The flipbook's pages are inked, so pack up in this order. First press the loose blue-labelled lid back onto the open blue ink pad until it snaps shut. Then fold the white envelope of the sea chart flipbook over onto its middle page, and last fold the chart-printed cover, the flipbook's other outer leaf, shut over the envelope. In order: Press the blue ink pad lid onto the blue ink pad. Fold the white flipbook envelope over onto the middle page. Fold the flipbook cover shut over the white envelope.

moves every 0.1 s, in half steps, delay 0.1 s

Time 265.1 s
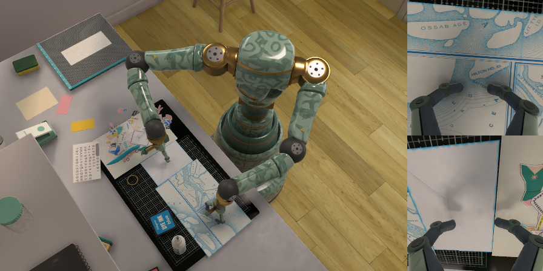C561 R460838413504600495439507579044t500472585i500527585e443779475 L506841354473594479438500579026t500519584i500482584e572795396

R502510502 L506508500
R502512500500498500500 L510506496i500500501
R502512500 L512506492
R504510500 L512504490i500498502
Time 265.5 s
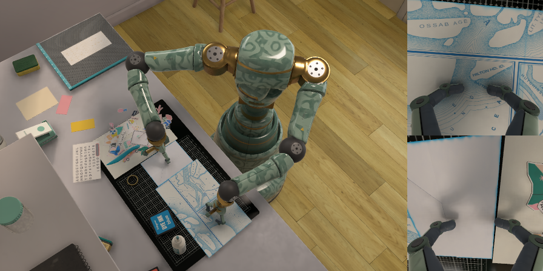C561 R460841413505600495438507578044t500472585i500527585e443779474 L507842353472594479439500579024t500518583i500483583e572795396

R506504496 Li500497503
R508504492 Lt500501503
R508502492 L502504502
R510502490i500501502 L500504504i500497503
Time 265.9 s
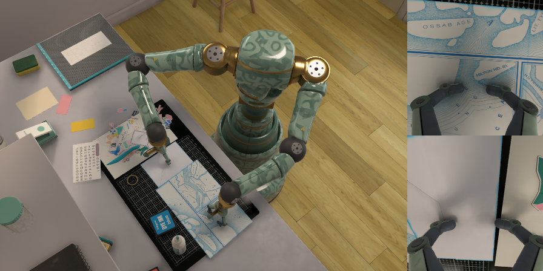C561 R461841412504600495438506578044t500472585i500527584e443780472 L507842352473594479438500579024t500517583i500482584e572795396

R510498492 L500506506t500503503i500497503
R506494496 L500506506
R504488498 L500506506t500504503
R504482498 L500506506i500497504
